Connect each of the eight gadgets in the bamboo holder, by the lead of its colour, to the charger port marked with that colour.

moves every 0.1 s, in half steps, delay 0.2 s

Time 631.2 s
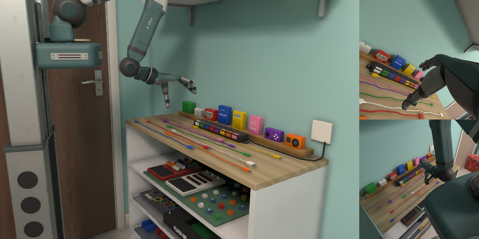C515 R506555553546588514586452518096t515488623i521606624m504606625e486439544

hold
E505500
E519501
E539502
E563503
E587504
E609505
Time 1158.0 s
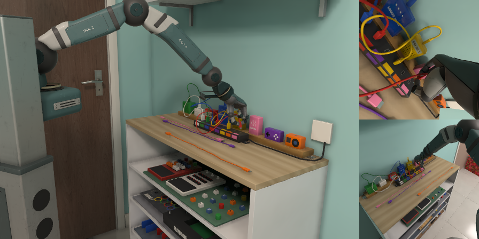C515 R566582543520595476581497558002t518534607i519557609m506545563e466476519

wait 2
R486478492
R467460483501502498500
R438460468505506497500
R416478458507510498500
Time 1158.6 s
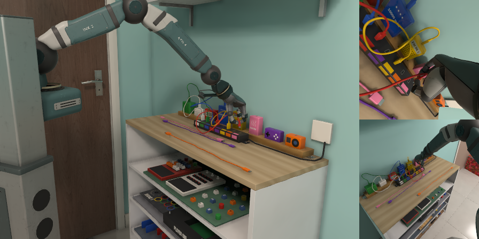C515 R562577541521595476582497558002t518534607i519557609m506545563e464471518

R404486457507512498500
R402490464507510496500
R401490491507506496500
R403492521509500498500
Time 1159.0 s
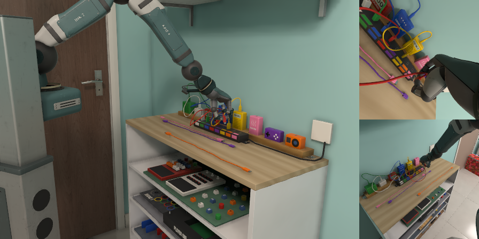C515 R543574533522595480586491551002t518534607i519557609m506545563e454456514

R415496553507494498500
R428498573507488498500
R433500583507486498500
R436498588507484498500
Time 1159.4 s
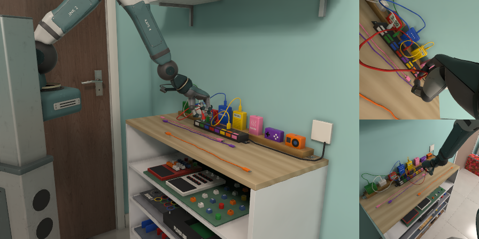C515 R525572542525596486583486554002t518534607i519557609m506545563e446449518

R439498591508484500500
R445496595508484500500
R452494599508484500500
R457494600508484500500
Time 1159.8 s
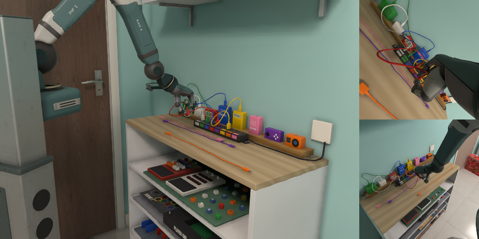C515 R512572561528596495576482562002t518534607i519557609m506545563e441448525

R463492604509484498500
R469490603509484498500
R482486603508486500500
R499484601510490501500
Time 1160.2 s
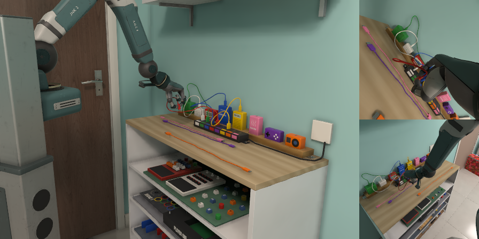C515 R505570582529596503568477570002t518534607i519557609m506545563e437448533

R524480592510496501500
R546474579510500501500
R560472569508502500500
R569474559508504500500
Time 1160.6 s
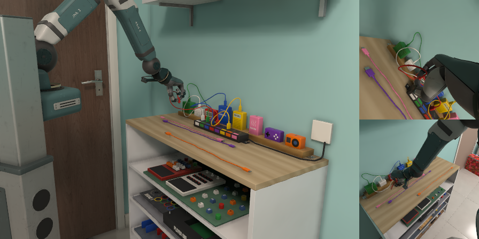C515 R509566602528596511566473570002t518534607i519557609m506545563e438452539

R576478542508508500500
R580484526508510500500
R580488510509510498500
R578492497507512498500
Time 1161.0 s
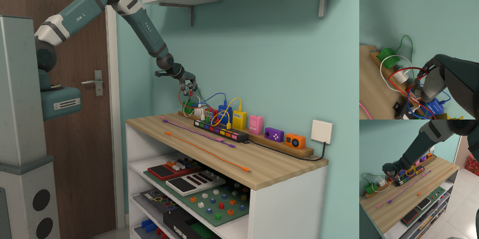C515 R525561612527595514569470566002t518534607i519557609m506545563e443459542

R567500483506512500500
R555506474506512500500
R540516470504510499500
R526526472504508499500
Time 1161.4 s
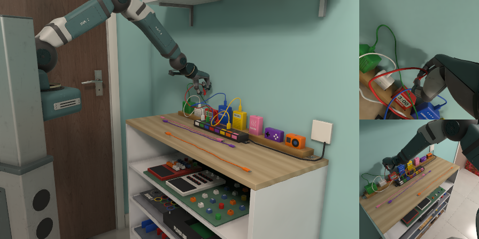C515 R540561610529594517575467558002t518534607i519557609m506545563e449465542

R516530480504506499500
R508532488502504499500
R502520492t503526482i506476482
hold
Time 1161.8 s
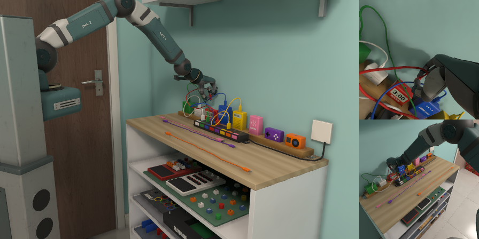C515 R544567605530594518577465553002t518534607i519557609m506545563e453469541

hold
hold
hold
R506510502
R510520503
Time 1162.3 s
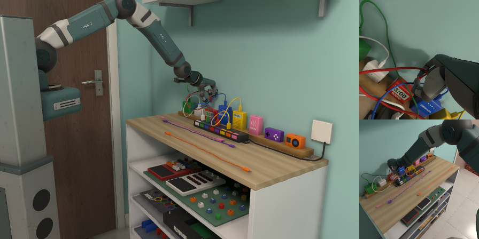C515 R544568605530594518577465553002t518534607i518557609m506545563e453469541

R510524501498500499500
R508520500
R502516501
R500512500
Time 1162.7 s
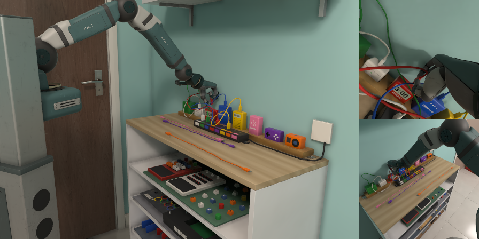C515 R545572605530594517577465554002t518534607i518557609m506545563e455473542

R500508500
hold
hold
hold
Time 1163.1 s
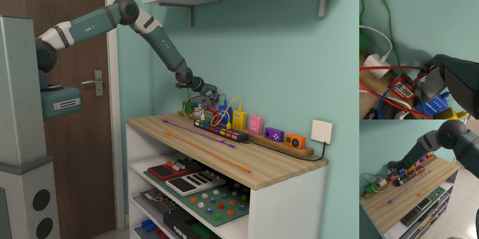C515 R546574605530594517577465554002t518534607i518557609m506545563e455474542

hold
R497500503
R494500507502500501500
R494500507
hold
R500502500
